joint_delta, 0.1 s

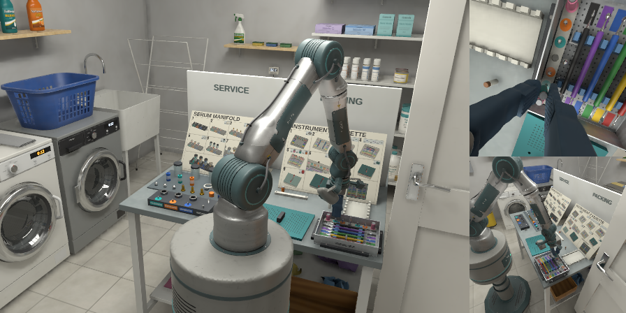R joints -1 37 121 28 12 -146, 527 29 54, 18 10 -98, -85 -49 -21, 13. Torso joints 267. Base. Camera -596 -723 786, 59 71 -37, 77 -63 2

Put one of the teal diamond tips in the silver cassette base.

R498500500498500504498 B500500500
